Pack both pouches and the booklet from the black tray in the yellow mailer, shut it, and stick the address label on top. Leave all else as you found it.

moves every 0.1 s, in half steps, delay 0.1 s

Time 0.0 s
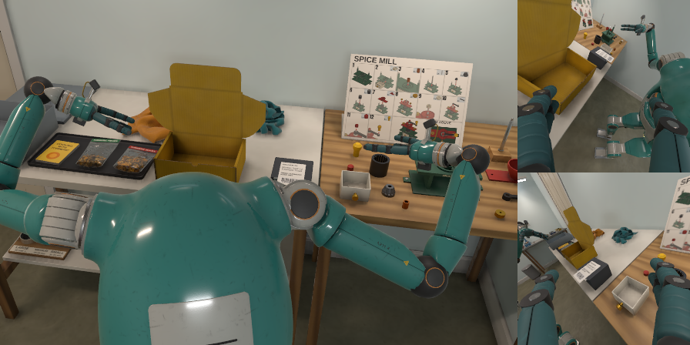C535 R594673526430525567572527564126t500425646i512574647m488574647e603704437 L421670537590544501519463409126t500575645i512426647m488426647e348694484

hold
B500502497
B498507489
B497514478
B496521468
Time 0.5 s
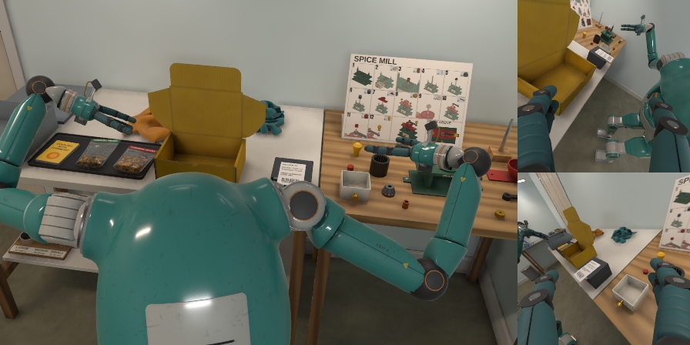C535 R595673524431525568573527563126t500425646i512574647m488574647e602704435 L422670538590544500518463409126t500575645i512426647m488426647e347694486

B495527459
B494532453
B494534450
B494534449
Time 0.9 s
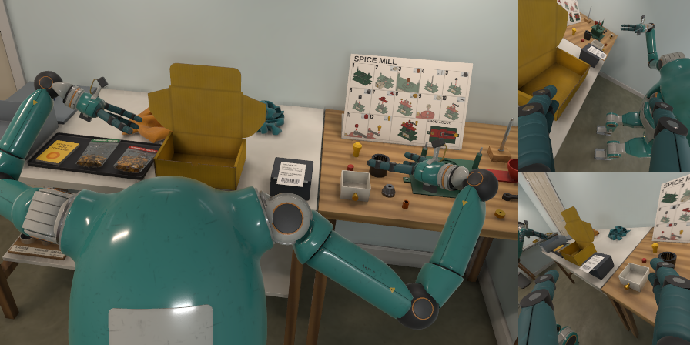C535 R594673503441525577580527553126t500425646i512574647m488574647e591704416 L424670539589544488506463407126t500575645i512426647m488426647e344694496

B494533450
B495531453
B496527459
B496521468
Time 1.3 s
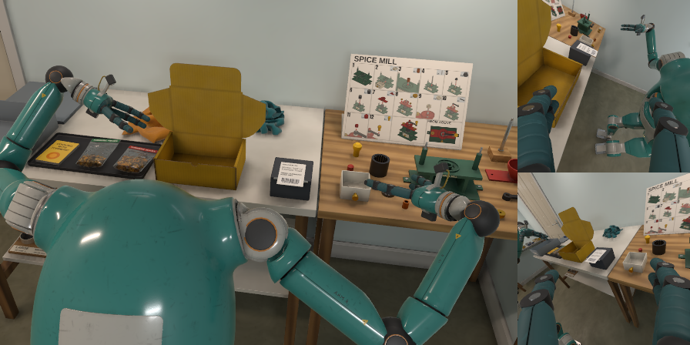C535 R590673480453525585587527540126t500425646i512574647m488574647e574704394 L427670541586544475492463407126t500575645i512426647m488426647e342694510

B497514478
B498507488
hold
hold
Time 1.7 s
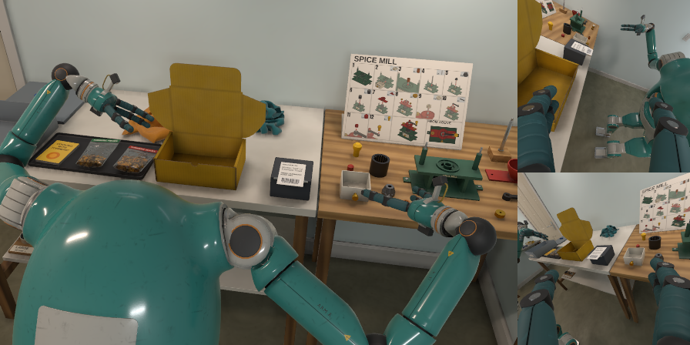C535 R587673471458525587590527535126t500425646i512574647m488574647e565704384 L428670541585544470487463408126t500575645i512426647m488426647e341694517

hold
hold
L498500499500498500500t500499500i500501500m500501500
L499500502499492506500t500491500i500509500m500509500
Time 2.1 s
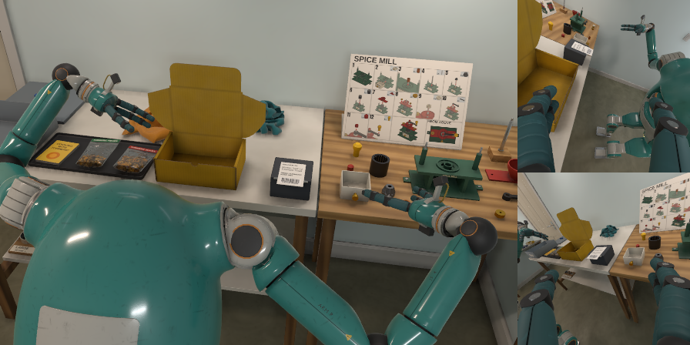C535 R588673472458525587589527535126t500425646i512574647m488574647e565704385 L429670541585544471487463408126t500575645i512426647m488426647e341694517

L499500502498484512500t500488500i500512500m500512500
L498502504497476519500t500489500i500511500m500511500
L498504504496470521500t500491500i500511500m500511500
L499504506498468521500t500493500i500510500m500510500
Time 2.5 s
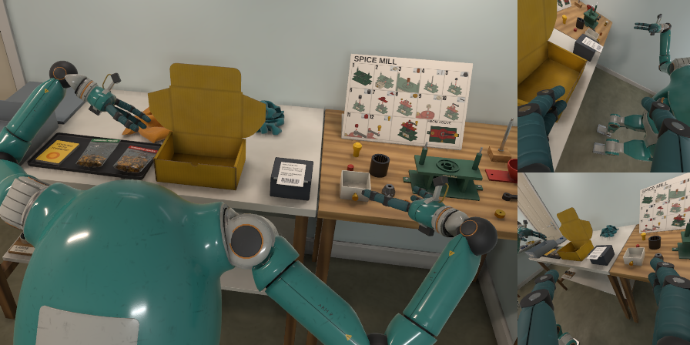C535 R587673471458525587589527535126t500425646i512574647m488574647e565704385 L428670542584550479500461408110t500564646i512437647m488437647e338690516

L498504508498470521500t500494500i500504500m500504500
L496506512497470523500t500494500i500504500m500504500
L496508512497470523500t500503500
L495510513498470521500t500500501i500506500m500506500
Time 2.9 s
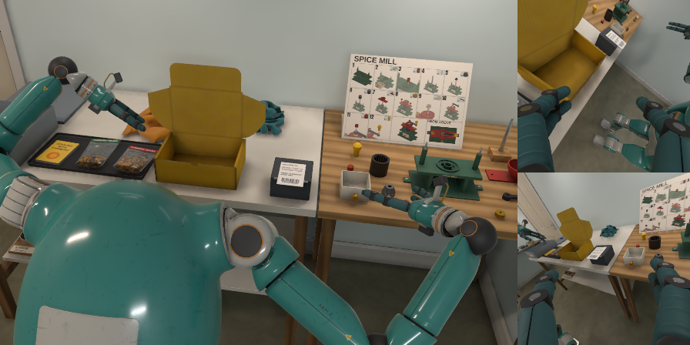C535 R587673471458525587589527535126t500425646i512574647m488574647e565704385 L428672544576565498531462413093t500555646i512445647m488445647e334682514

L496512516498470521500t500498500i500502500m500502500
L495516518498468521500t500497500i500501500m500501500
L493516519498468521500t500493499i500504500m500504500
L492518520498470521500t500500499i500500499m500500499
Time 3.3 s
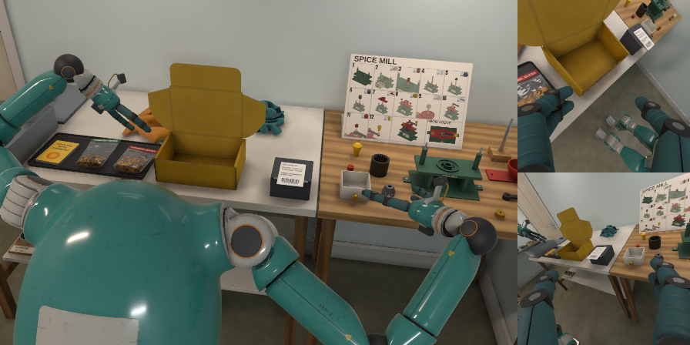C535 R587673471458525587589527535126t500425646i512574647m488574647e565704385 L426675548563577513555468423089t500555646i512449647m488449647e334674515

L490522524500470522500t500500499i500499500m500499500
L487526525500470522500i500497500m500497500
L485528528501470521500
L482530531501468521500
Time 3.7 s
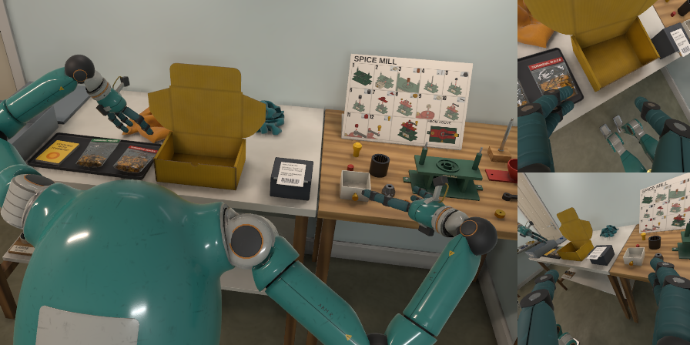C535 R587673471458525587589527535126t500425646i512574647m488574647e565704385 L424681554545586525576478438089t500554645i512448647m488448647e336670517

L479534532501468521500
L474540536501468521500
L469544538501468521500
L460550542501468521500
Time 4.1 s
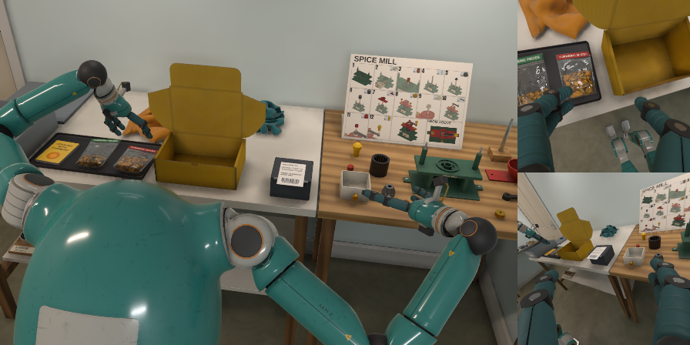C535 R587673471458525587589527535126t500425646i512574647m488574647e565704385 L418689561525591534590491458089t500554645i512448647m488448647e339668520

L456554542502470519500
L456552538502474514500
L461544532501478512500
L475526518501488507500
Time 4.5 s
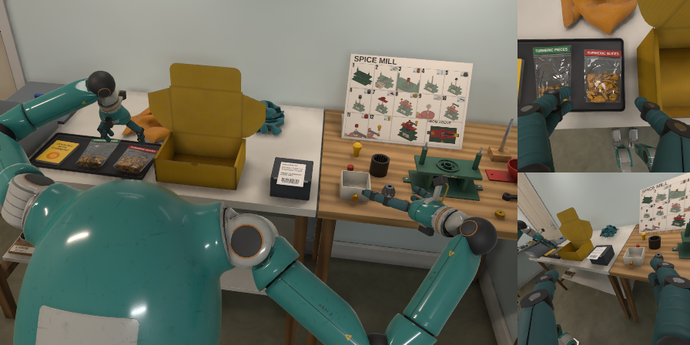C535 R587673471458525587589527535126t500425646i512574647m488574647e565704385 L409700570506593537597503478089t500554645i512448647m488448647e340670520

L493508505501496503500
hold
hold
L500500500
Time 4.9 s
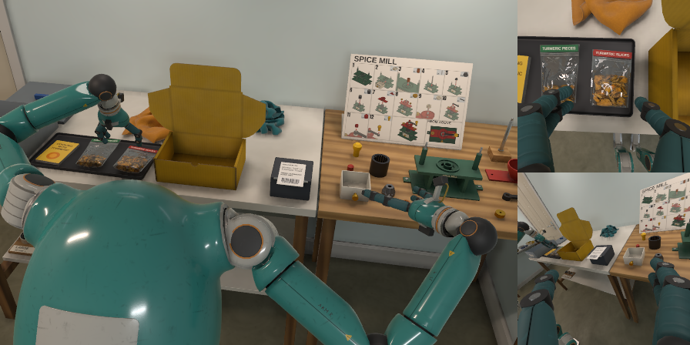C535 R587673471458525587589527535126t500425646i512574647m488574647e565704385 L407702572502593538598505482089t500554645i512448647m488448647e340671520

hold
L501514503t500501500i500498500m500498500
L502538505
L503560508500502500500
L502570510
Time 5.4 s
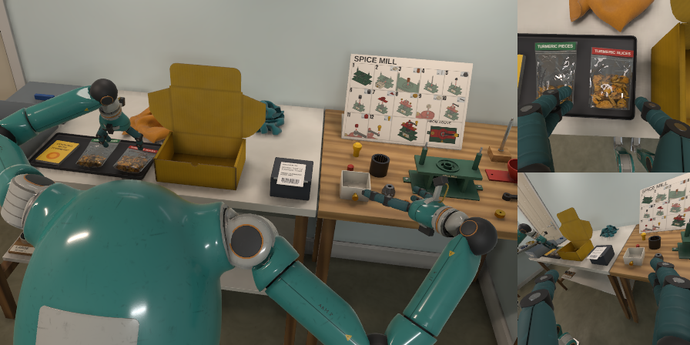C535 R587673471458525587589527535126t500425646i512574647m488574647e565704385 L407707573503593538598505481091t500554645i512446647m488446647e340673520

L501568507500502500500
L502558505
L501546503t500491500i500508500m500508500
L500540500t500487500i500511500m500511500
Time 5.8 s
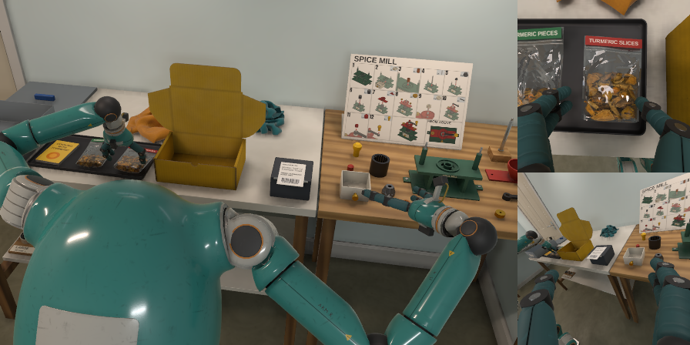C535 R587673471458525587589527535126t500425646i512574647m488574647e565704385 L407721574503593538598505480092t500555645i512446647m488446647e339679519

L501528498i500511500m500511500
L500514500i500512500m500512500
Lt500495500i500512500m500512500
Lt500496500i500512500m500512500
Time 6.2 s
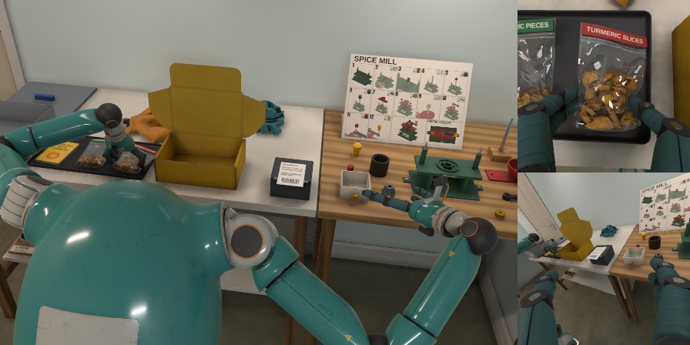C535 R588673471458525587589527535126t500425646i512574647m488574647e565704385 L408724574503592538598505480070t500544645i512459647m488457647e339682519

Lt500494500i500512500m500512500
Lt500488501i500512500m500512500
Li500513500m500512500
Lt500496500i500513499m500512500
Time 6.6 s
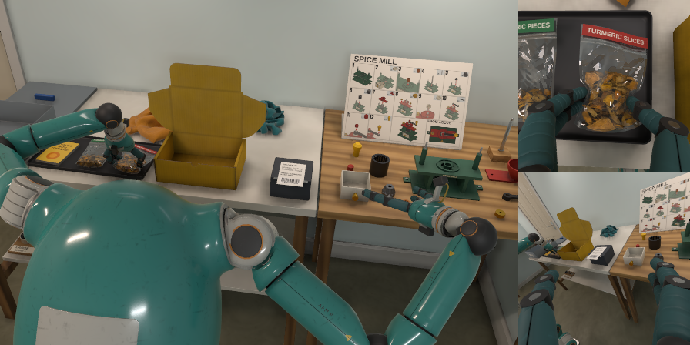C535 R587673471458525587589527535126t500425646i512574647m488574647e565704385 L407724574503592538598505480058t500541645i512469647m488463647e339682519

Lt500503499i500513499m500513499
Li500507499m500513499
Li500507500m500513500
Lm500512500
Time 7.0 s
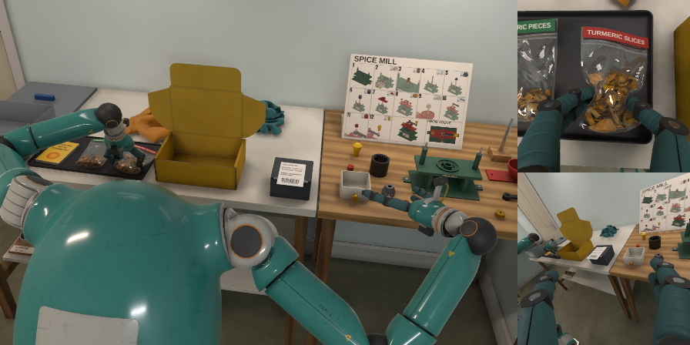C535 R587673471458525587589527536126t500425646i512574647m488574647e565704385 L407724574503592538598505480048t500541645i512479647m488473647e339681519

Lt500497500i500503499m500501500
Lt500492500i500505498m500503499
Lt500488499i500508497m500506498
L501498498t500489499
L501478498t500491499
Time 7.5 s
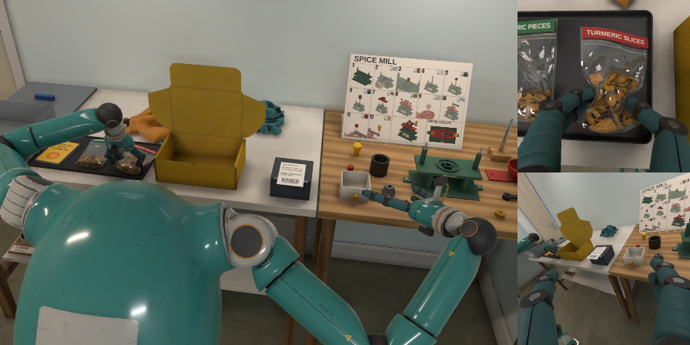C535 R587673471458525587589527535126t500425646i512574647m488574647e565704385 L407724574502592538598506480045t500540645i512482647m488474647e339681519

L502448496499500497500t500492499i500507498m500506499
L505426491499500493500t500495499i500505499m500504499
L518418482499498488500t500498500i500503500m500502500
L537416472498498483500t500498500i500503500
